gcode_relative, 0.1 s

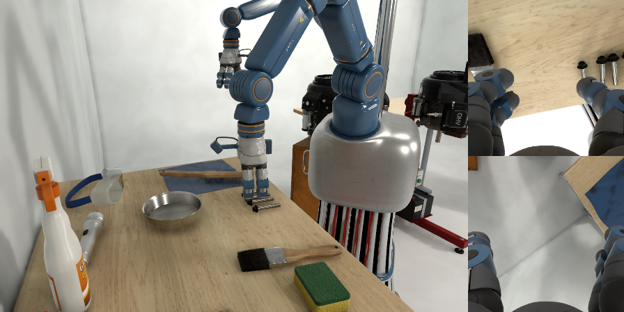R 486 87 275, 0 0 -100, 0 100 0, 115, tips 0 -72 116, 15 70 117, -15 70 117. L 196 594 121, 0 -1 -100, 52 -85 0, 63, tips 0 44 115, 15 -42 117, -15 -42 117. Camera -77 1245 450, 41 -84 -35, -90 -43 -2

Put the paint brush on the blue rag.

T2 G91 G1 X-15.1 Y15.5 Z-0.9 A-0.2 B0.0 C0.7 S64.0
